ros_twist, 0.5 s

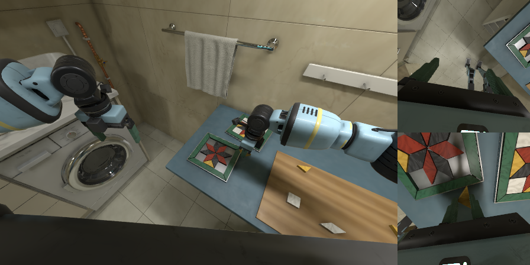R 514 -181 846, 0 -1 -100, 85 -52 1, 27. L 432 286 1011, 0 0 -100, 0 -100 0, 110. Base. Camera 171 5 1353, 66 4 -75, 7 -100 0

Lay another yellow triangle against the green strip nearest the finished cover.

right_twist: {linear: {x: 0.116, y: 0.159, z: -0.015}, angular: {x: 0.00, y: 0.01, z: 0.10}}
right_gripper: {position: 0.022}
left_twist: {linear: {x: 0.000, y: 0.000, z: 0.000}, angular: {x: 0.00, y: 0.00, z: 0.00}}
left_gripper: {position: 0.110}
cmd_vel: {linear: {x: 0.000, y: 0.000}, angular: {z: 0.000}}
